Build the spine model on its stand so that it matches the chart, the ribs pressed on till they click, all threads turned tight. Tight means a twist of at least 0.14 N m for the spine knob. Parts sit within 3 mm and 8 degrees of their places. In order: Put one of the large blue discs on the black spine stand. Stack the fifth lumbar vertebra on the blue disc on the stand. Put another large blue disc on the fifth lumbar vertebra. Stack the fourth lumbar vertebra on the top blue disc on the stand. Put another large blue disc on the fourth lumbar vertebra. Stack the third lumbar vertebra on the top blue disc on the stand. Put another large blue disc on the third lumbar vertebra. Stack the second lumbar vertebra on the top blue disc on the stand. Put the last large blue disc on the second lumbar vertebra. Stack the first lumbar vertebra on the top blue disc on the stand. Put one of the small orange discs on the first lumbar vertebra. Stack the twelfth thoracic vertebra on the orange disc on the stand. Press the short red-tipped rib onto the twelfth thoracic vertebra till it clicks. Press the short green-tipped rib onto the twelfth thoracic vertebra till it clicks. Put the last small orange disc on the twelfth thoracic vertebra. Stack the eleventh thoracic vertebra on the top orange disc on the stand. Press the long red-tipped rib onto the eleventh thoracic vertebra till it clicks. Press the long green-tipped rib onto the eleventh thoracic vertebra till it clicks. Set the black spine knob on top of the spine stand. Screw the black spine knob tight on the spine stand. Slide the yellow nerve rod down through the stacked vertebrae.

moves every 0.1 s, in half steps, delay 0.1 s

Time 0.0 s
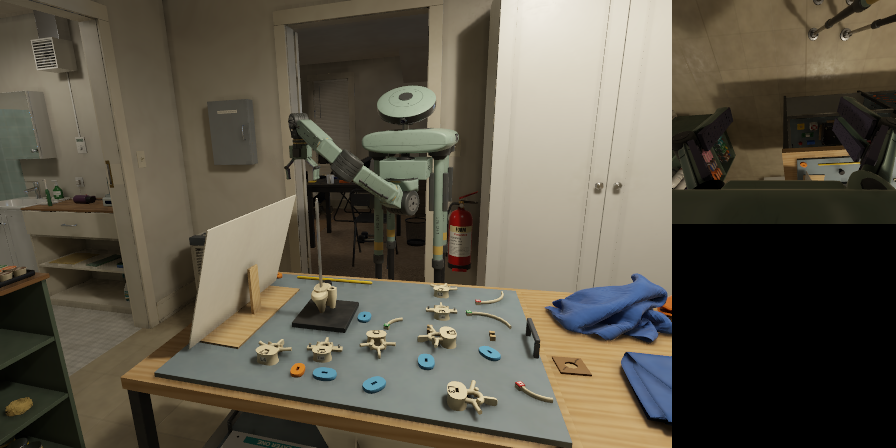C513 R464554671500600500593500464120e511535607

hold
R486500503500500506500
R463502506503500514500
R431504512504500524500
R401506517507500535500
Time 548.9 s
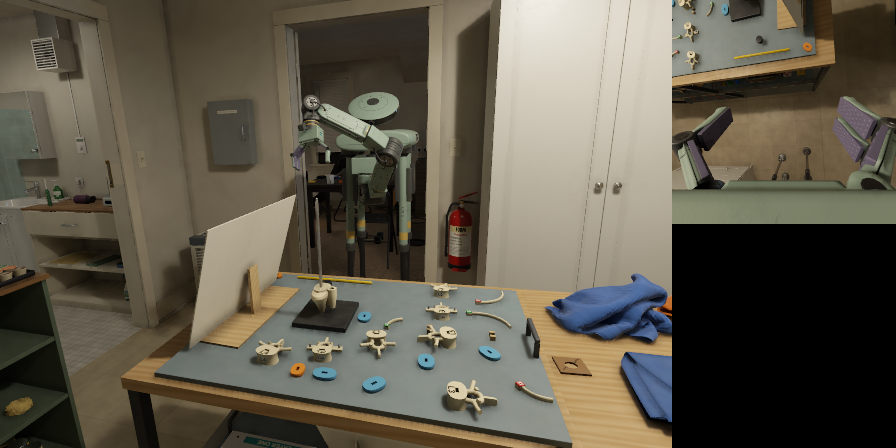C513 R478534615499589454408518536120e556526647

B540500500
B553500499
B559500499
B559500499
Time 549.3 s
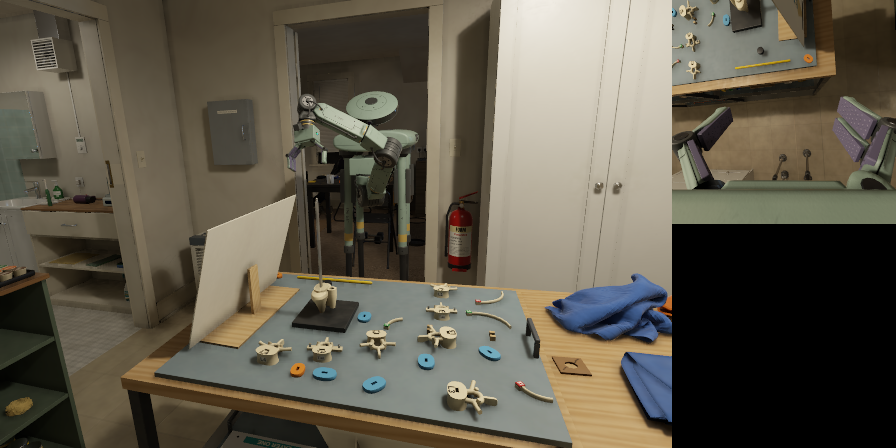C513 R474534601499589454408518536120e552526633

B554500500
B543500500
B529500500
hold
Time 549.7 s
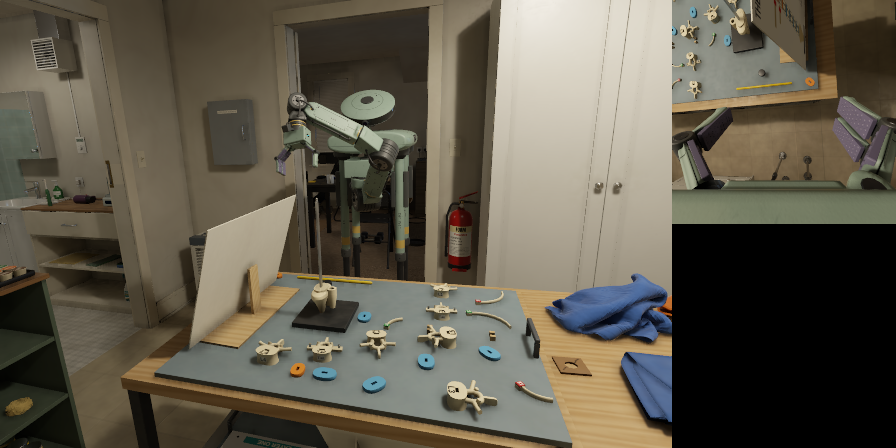C513 R468535579499589455408518536120e545526612

hold
hold
hold
hold
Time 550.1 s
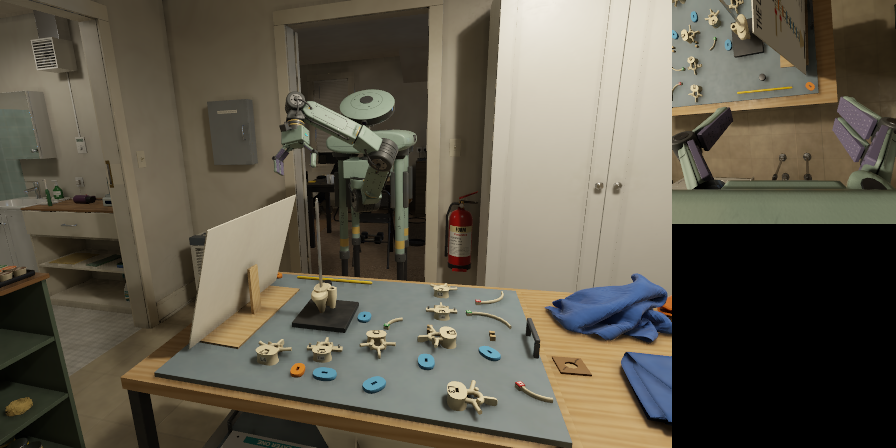C513 R467534577499589454408518536120e545526609

hold
hold
B499500500
B491500500
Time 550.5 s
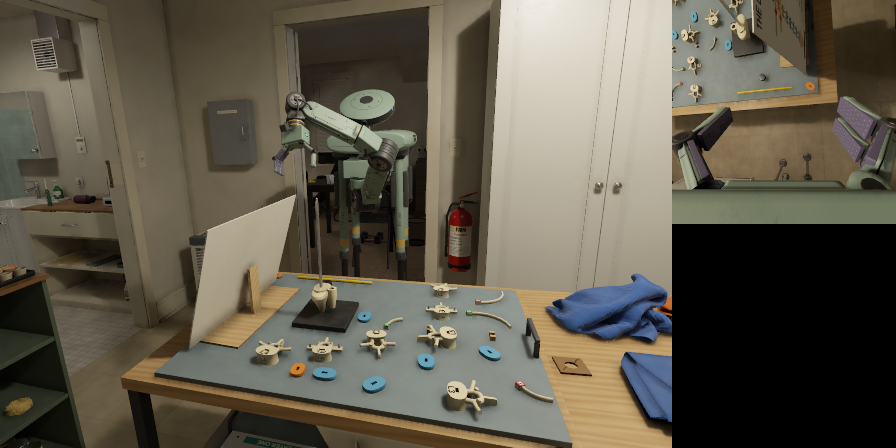C513 R467534577499589454408518536120e545526609

B478500500
B462500500
B449500500
B442500500
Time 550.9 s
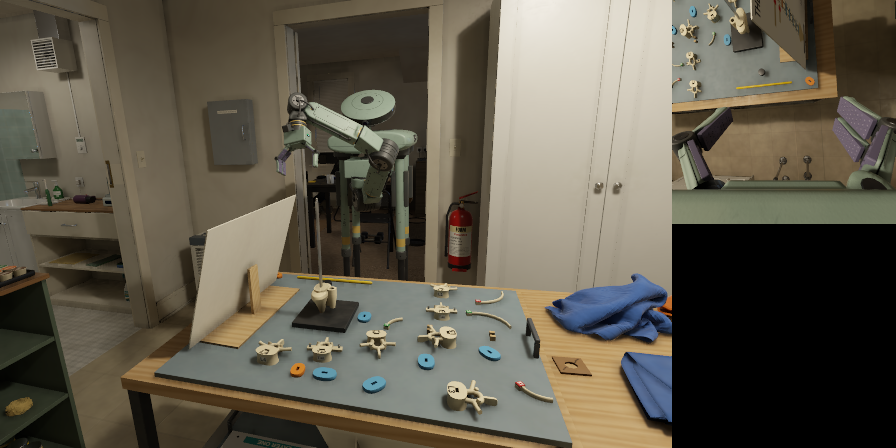C513 R470534587499589455408518536120e548526622

B440500500
B445500500
B455500500
B470500500
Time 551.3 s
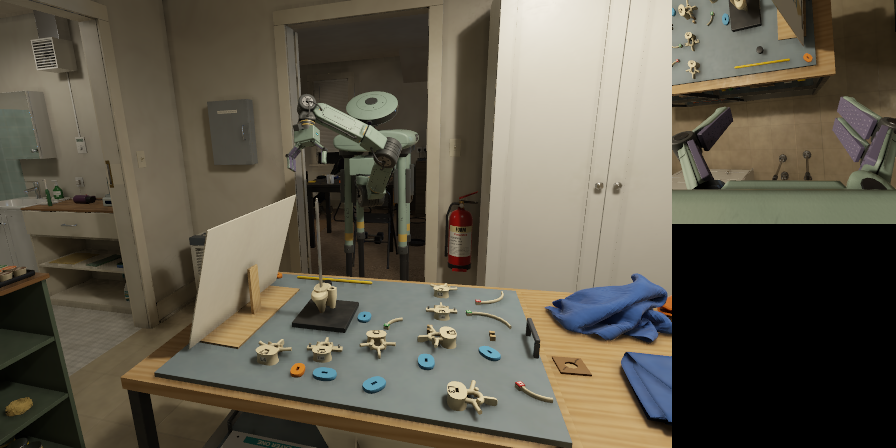C513 R477534610499589454408518536120e555526644

B486500500
hold
hold
hold
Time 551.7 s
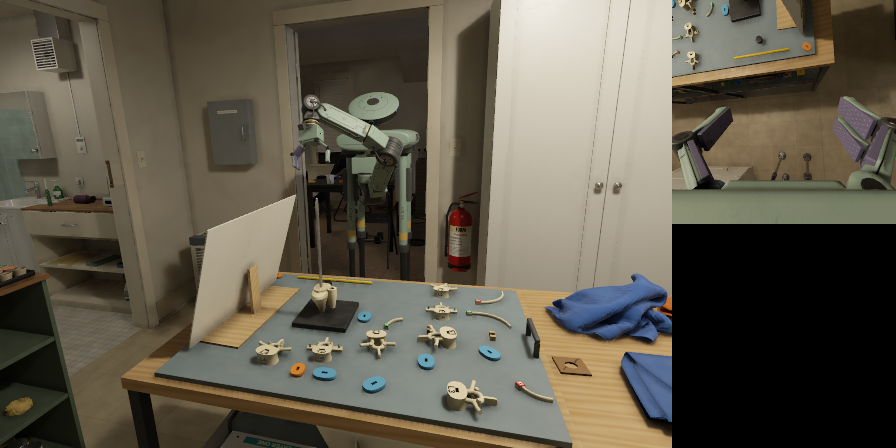C513 R478534615499589454408518536120e556526647

hold
hold
hold
B501500500
B508500500
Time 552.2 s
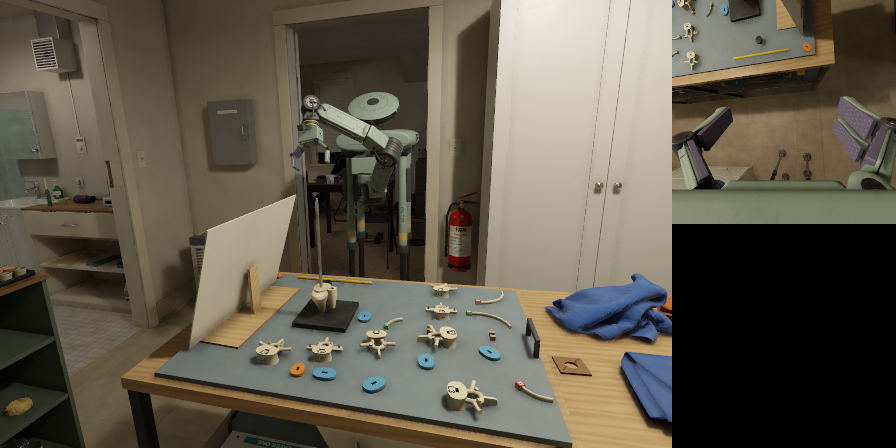C513 R478534615499589454408518536120e556526647

B521500500
B537500500
B550499500
B557499500
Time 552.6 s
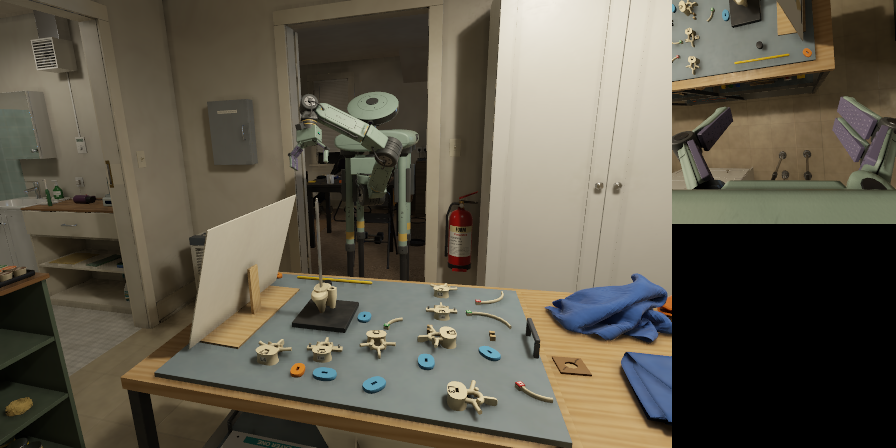C513 R476534608499589454408518536120e553526640

B558499500
B555500500
B546500500
B533500500
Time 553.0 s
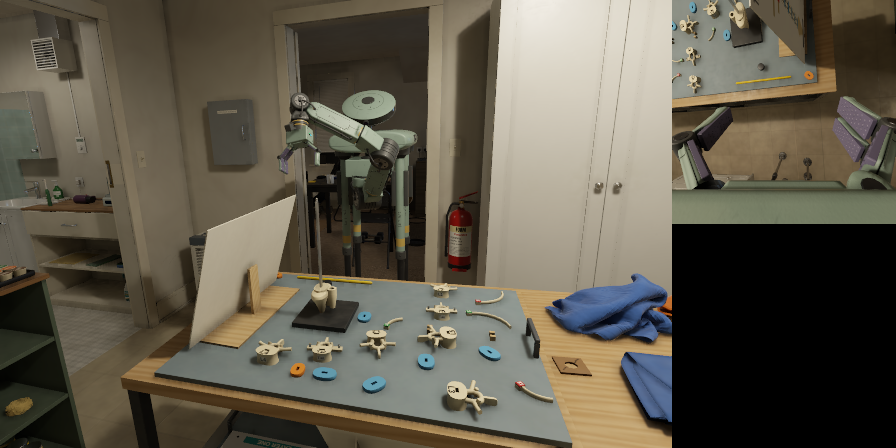C513 R468534582499589454408518536120e545526613

B515500500
hold
hold
hold
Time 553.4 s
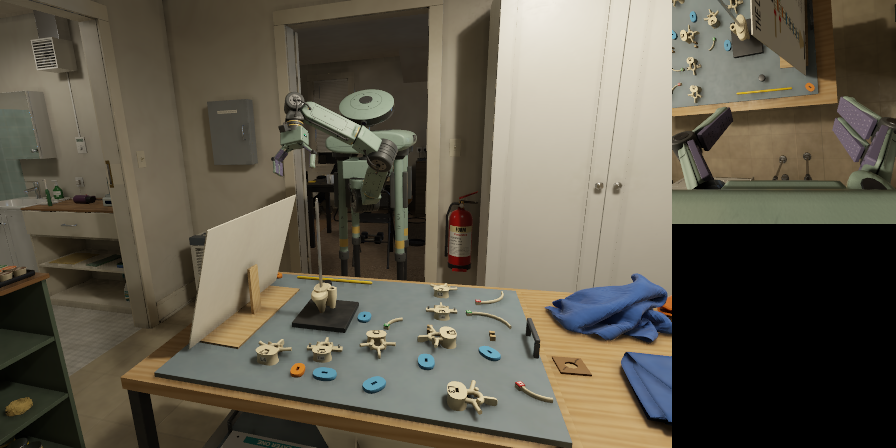C513 R467534576499589455408518536120e544526609

hold
hold
hold
B500500500
B493500500
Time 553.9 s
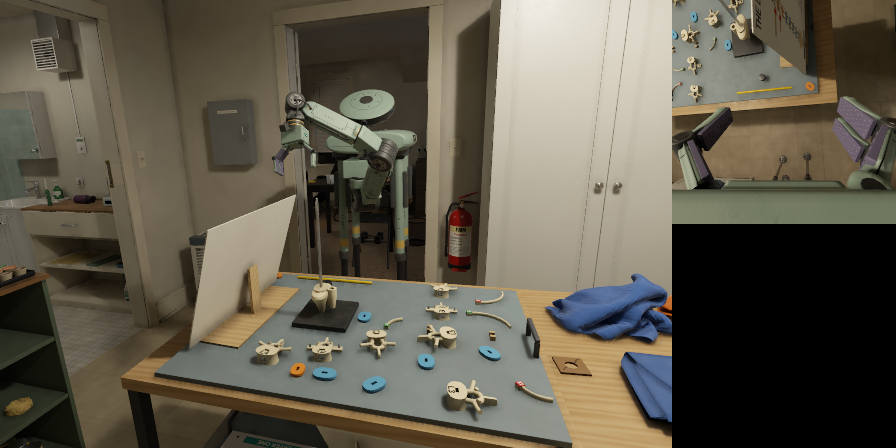C513 R467534577499589454408518536120e544526609

B481500500
B464500500
B451500500
B442500500
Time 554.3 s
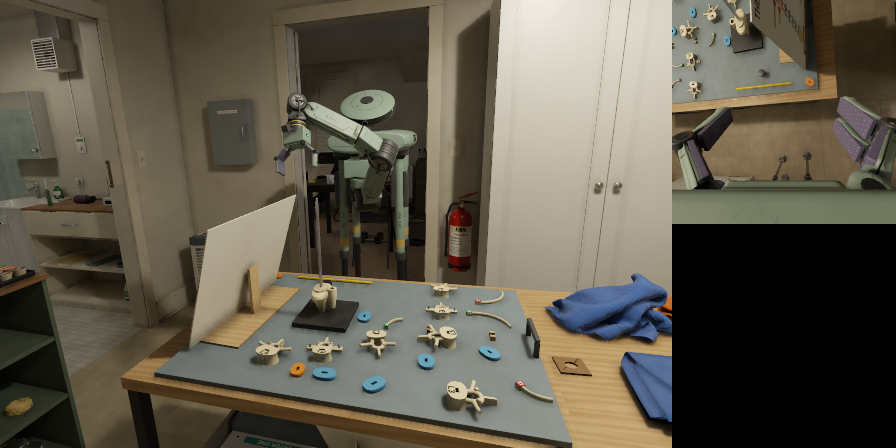C513 R469534586499589455408518536120e548526621

B441500500
B443500500
B452500500
B464500500
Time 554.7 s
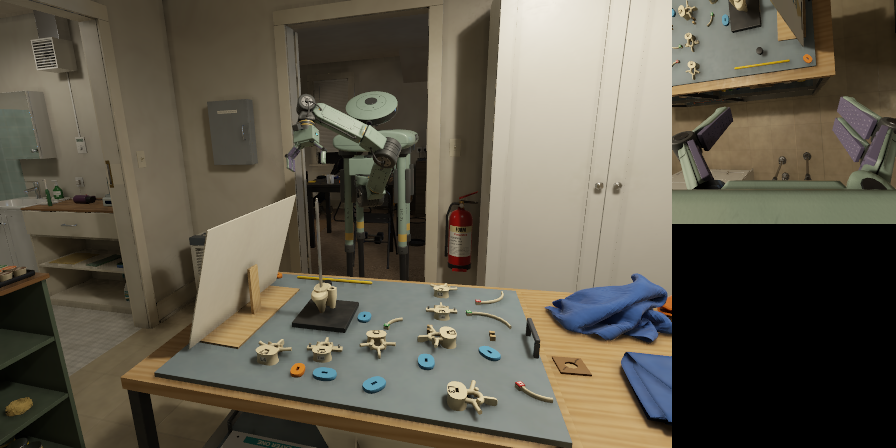C513 R475534607499589454408518536120e553526639

B481500500
hold
hold
hold
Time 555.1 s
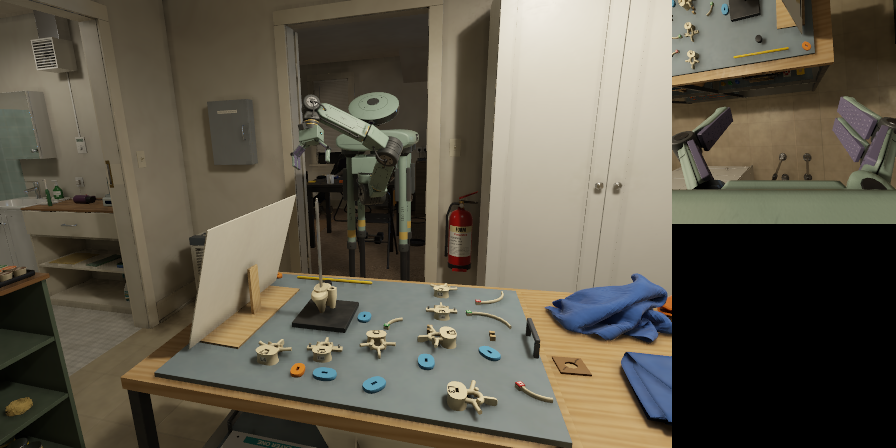C513 R478534616499589454408518536120e556526648

hold
hold
hold
hold
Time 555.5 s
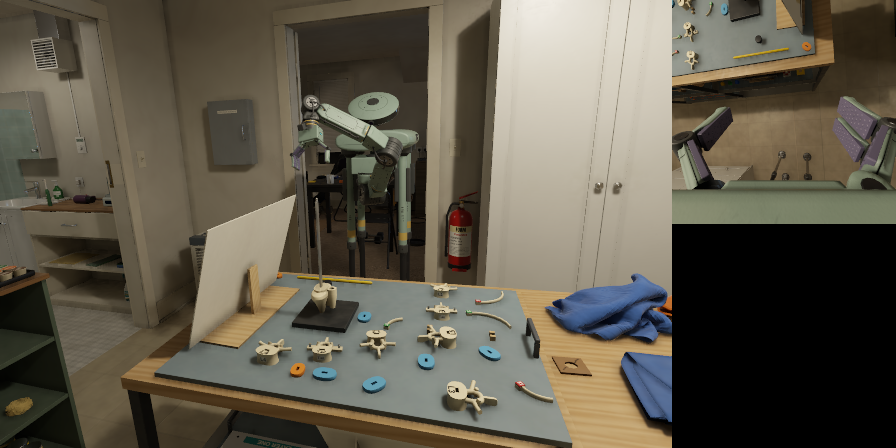C513 R478534615499589454408518536120e556526648

B505500500
B516500500
B532500500
B546500500
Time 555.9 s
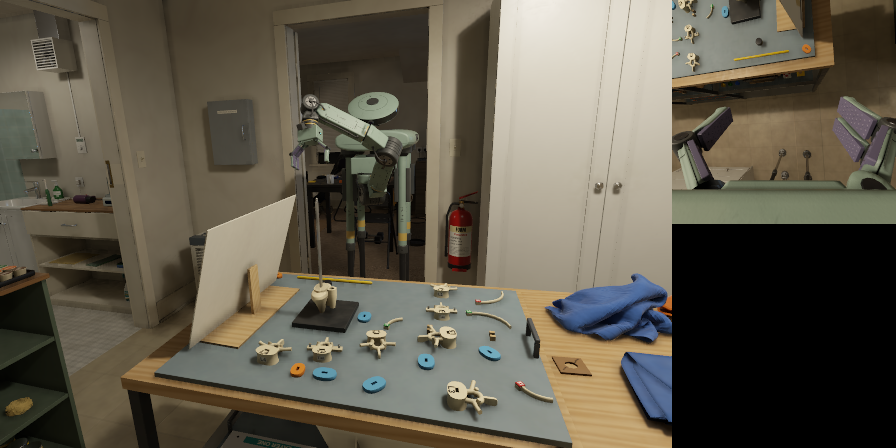C513 R476534610499589454408518536120e554526642

B556500500
B560499500
B558499500
B550500500
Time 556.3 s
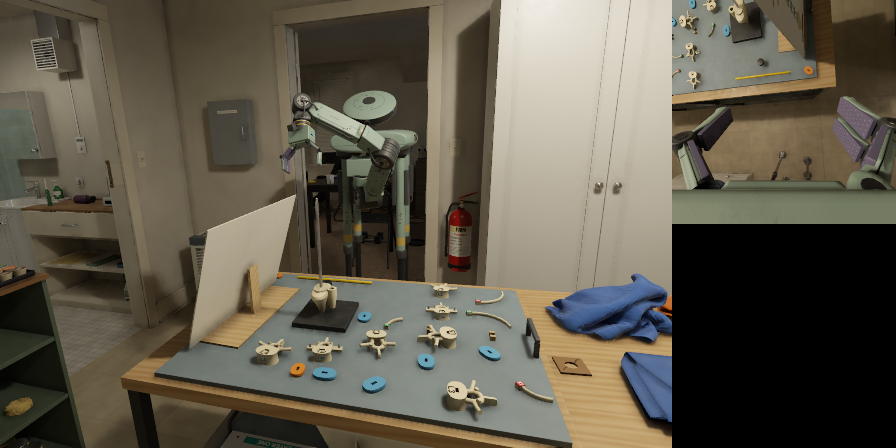C513 R470534589499589454408518536120e549526625

B538500500
B523500500
hold
hold
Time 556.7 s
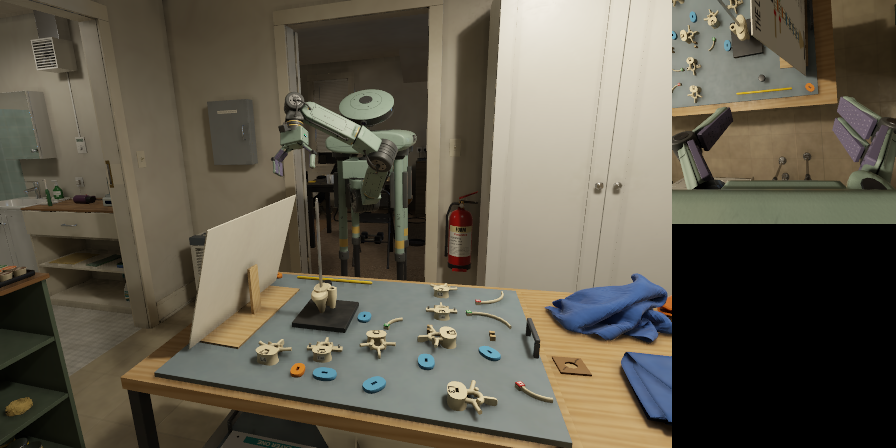C513 R466535575499589455408518536120e544526609

hold
hold
hold
hold
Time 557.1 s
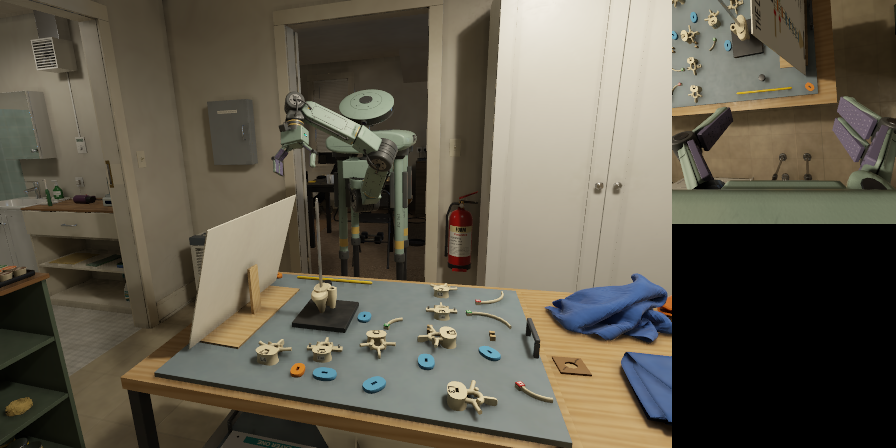C513 R466534576499589454408518536120e544526609

hold
B497500500
B488500500
B473500500
B458500500
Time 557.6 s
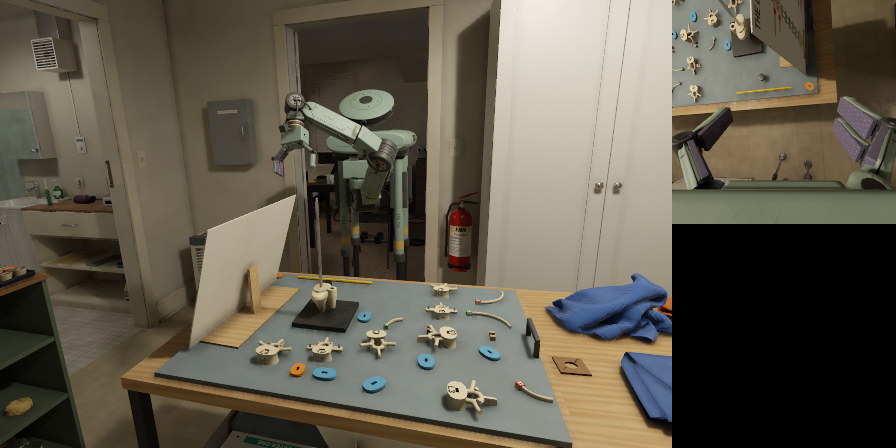C513 R467535578499589455408518536120e545526613

B446500500
B441500500
B441500500
B447500500
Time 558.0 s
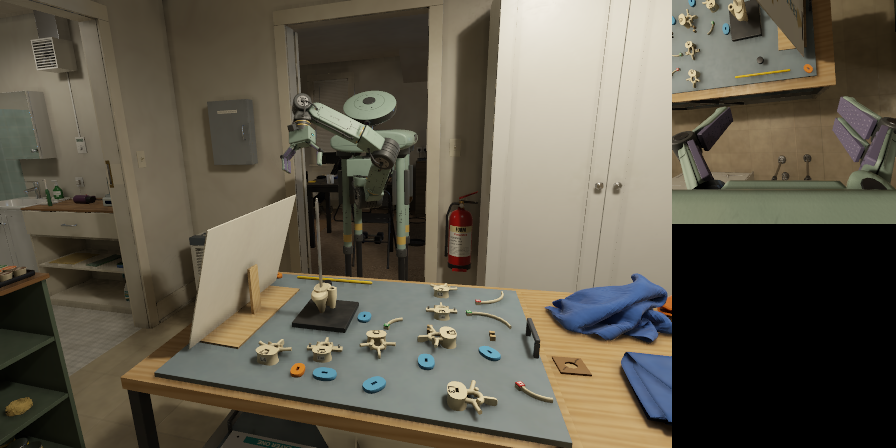C513 R473534600499589454408518536120e552526636

B459500500
B474500500
hold
hold
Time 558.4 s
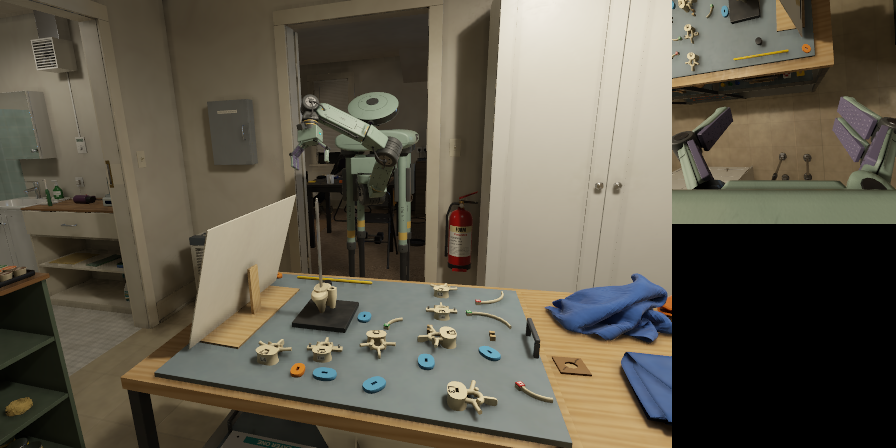C513 R478534616499589454408518536120e555526648

hold
hold
hold
hold
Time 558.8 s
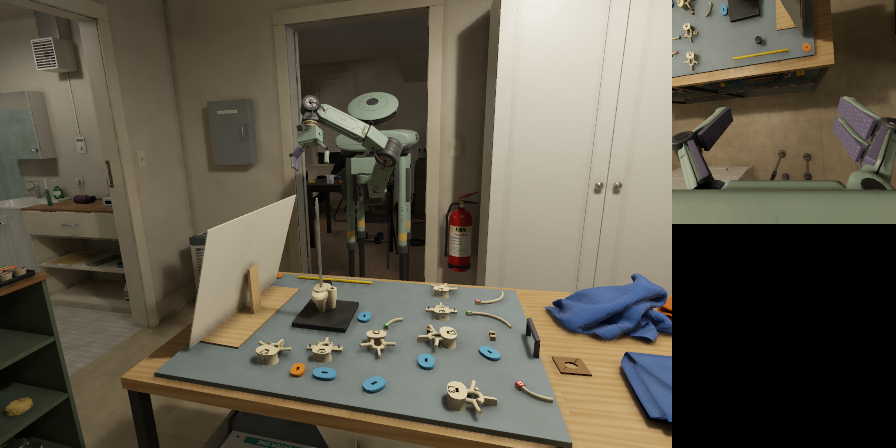C513 R478534615499589454408518536120e555526647

hold
B501500500
B510500500
B524500500
